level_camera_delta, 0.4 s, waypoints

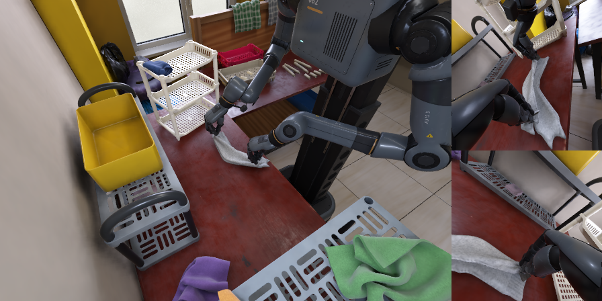R -65 689 715, 0 100 1, -93 1 -36, 0, tips 15 41 125, 24 48 124, 6 53 127, -13 47 121. L 106 686 567, 0 100 0, 97 0 -24, 0, tips 16 -41 125, 24 -49 124, 6 -51 127, -13 -48 121. Base. Camera 743, -2 75 66, 100 3 0

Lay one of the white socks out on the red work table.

R514526515500500500501t503518494i499495498m500492496r499501500 L514527516500500500500t503482494i500507497m500508496r500500500 B500500500
